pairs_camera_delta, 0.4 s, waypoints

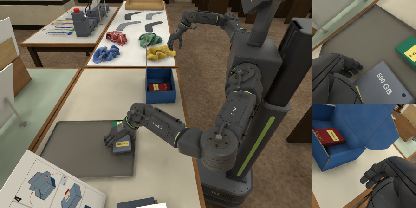R 128 -360 1169, 4 80 60, -90 29 -33, 44, tips 13 11 104, 18 68 105, 3 68 105, -11 69 102, -23 70 92. L -154 154 780, -3 70 71, 98 -10 15, 81, tips 13 15 102, 17 -93 103, 4 -93 104, -10 -94 100, -24 -90 84. Base. Camera 642, 1 -76 -65

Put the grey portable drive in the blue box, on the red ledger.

R: position x=+0 y=+0 z=+0 rotation rx=-0.1 ry=+0.0 rz=+0.0 grip=+1 thumb thumb_x=+0 thumb_y=-1 thumb_z=+0 index index_x=+0 index_y=+1 index_z=+0 middle middle_x=+0 middle_y=+0 middle_z=+0 ring ring_x=+0 ring_y=+0 ring_z=+0 little little_x=+0 little_y=+0 little_z=+0 | L: position x=+0 y=+0 z=+0 grip=-3 thumb thumb_x=+0 thumb_y=-6 thumb_z=+2 index index_x=+0 index_y=+9 index_z=+2 middle middle_x=+0 middle_y=+9 middle_z=+2 ring ring_x=+0 ring_y=+9 ring_z=+2 little little_x=+1 little_y=+4 little_z=+2 | base forward=+0 left=+0 turn_left=+0.0
